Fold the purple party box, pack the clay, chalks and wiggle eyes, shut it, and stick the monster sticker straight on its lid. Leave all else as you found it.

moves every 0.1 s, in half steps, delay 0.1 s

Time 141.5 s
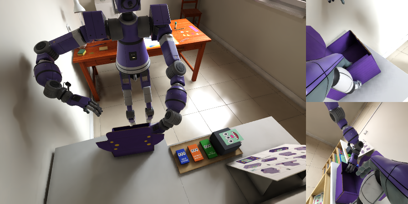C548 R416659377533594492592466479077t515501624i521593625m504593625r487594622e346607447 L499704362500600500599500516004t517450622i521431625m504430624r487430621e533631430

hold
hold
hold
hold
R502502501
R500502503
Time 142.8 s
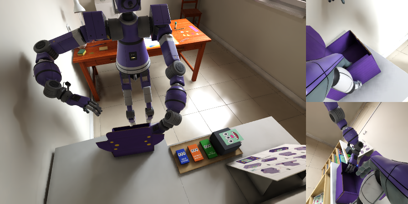C548 R416660377533594492592466478077t515501624i521593625m504593625r487594622e345607447 L499704362500600501599500515005t518450622i521431625m504430624r487430621e532631430

Lt500502500i500498500m500497500r500497500
Lt500502500i500498500m500497500r500497500
L500502500t499516501i500491500m500491500r500491500
Lt498525502i500486500m500490501r500491500
Lt498524502i500490500m500493501r500494500
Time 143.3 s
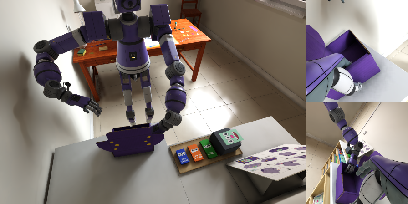C548 R416660377533594492592466478077t515501624i521593625m504593625r487594622e345607447 L500705362501600501599499516015t517456623i521426625m504425624r487425621e532631430

Li500498500m500499501r500499500
Lt499507500i500504500m500502500r500502500
Li500505500m500504500r500504500
Li500505500m500504500r500505500
Lt500501500i500505500m500505500
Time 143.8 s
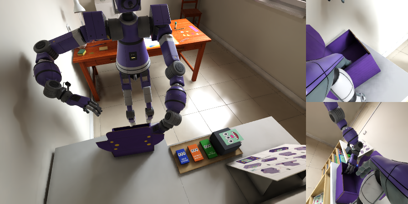C548 R416660377533594492592466478077t515501624i521593625m504593625r487594622e345607447 L499705362501600501599499516045t515480624i521419625m504420625r487421621e532631430

Li500505500m500504500
hold
hold
hold
L496490499500498500500
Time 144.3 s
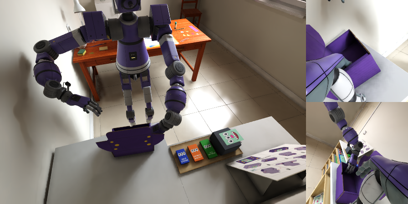C548 R416660377533594492592466478077t515501624i521593625m504593625r487594622e345607447 L499705362501600501599499516040t515481624i521426625m504426625r487425621e532631430

L488472499
L487456498500494503500
L490446497498490506500
L499444502498490509500
L508450509498492513500
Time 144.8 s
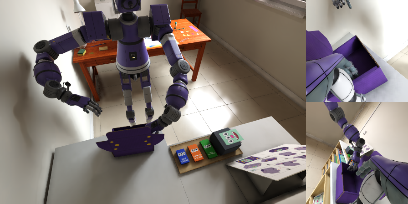C548 R416660377533594492592466478077t515501624i521593625m504593625r487594622e345607447 L497694362498600500598502521040t515481624i521426625m504426625r487425621e539629431

L517466515495494516500
L525484521497496518500
L524500518498498516500
L515512511
L504522505500500503500
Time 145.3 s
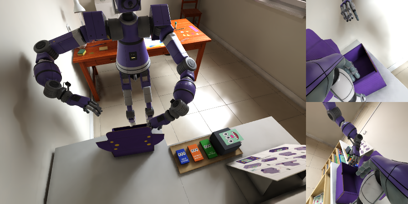C548 R416660377533594492592466478077t515501624i521593625m504593625r487594622e345607447 L501688365485599497596515525040t515481624i521426625m504426625r487425621e550631439

L500524500
L502526501
hold
L503522502502500497500m500498503
Lm500498504
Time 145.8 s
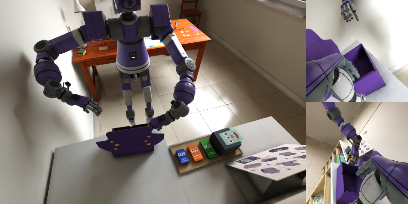C548 R416660377533594492592466478077t515501624i521593625m504593625r487594622e345607447 L501690365482598495595518525039t515481624i521426625m504427623r487425621e550632440

hold
L505518504m499497504
L506502512500498503500m499497504
L508482523498496513500m499497504
L503470530492492524500
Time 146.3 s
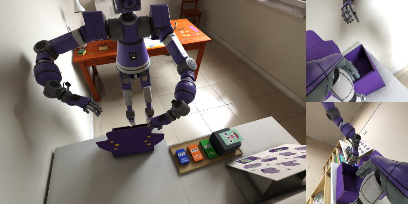C548 R416660377533594493592466478077t515501624i521593625m504593625r487594622e345607447 L502689367479598494594522525041t515481624i521426625m503424627r487425621e552633441

L499468532486488532500m500501499
L497478535483484537500m501502498
L497482535480482540500
L496484532479480542500
L498486530478478541500
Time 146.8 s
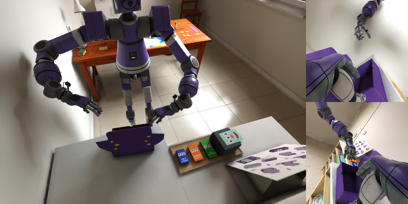C548 R416660377533594492592466478077t515501624i521593625m504593625r487594622e345607447 L500681375451584475578555531040t515481624i521426625m504425626r487425621e561641460

L506488522480472527500
L513490512483464517500
L520488503482458507500
L525490496486454499500
L528490493485450497500
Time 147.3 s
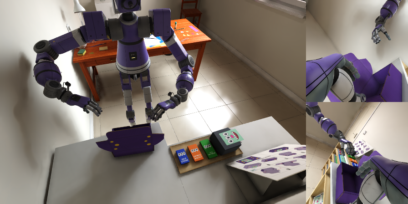C548 R416660377533594492592466478077t515501624i521593625m504593625r487594622e345607447 L504677378451567444555573541040t515481624i521426625m504425626r487425621e560651481

L526490492485450497500
L525490489486452495500
L525490489486452495500
L525490489486450495500
L525488489488452496500e455528517
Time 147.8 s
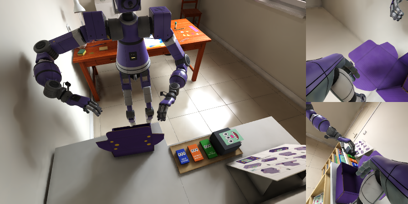C548 R416660377533594492592466478077t515501624i521593625m504593625r487594622e345607447 L512674374482561422538577552040t515481624i521426625m504425626r487425621e555656493

L530482492495458496500e487506501
L535478496504468498500e531480485
L542470501520484500500e586438467
L548468508535500503500e621398457
L555462513546508504500e622368458
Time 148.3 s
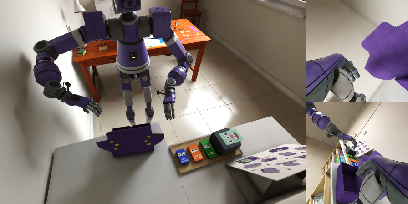C548 R416660377533594493592466478077t515501624i521593625m504593625r487594622e345607447 L523667373509565424521573565040t515481624i521426625m504425626r487425621e559653491

L557460517551510505500e602356466
L554460517550510507500
L551466515547510507500
L551464512544510508500
L551464512543508509500
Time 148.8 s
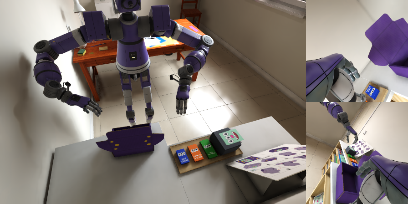C548 R416660377533594493592466478077t515501624i521593625m504593625r487594622e345607447 L538658379501591459525539588040t515481624i521426625m504425626r487425621e584618483

L543466512540508510500
L522478507524506505500
L504492501508504503500
hold
hold
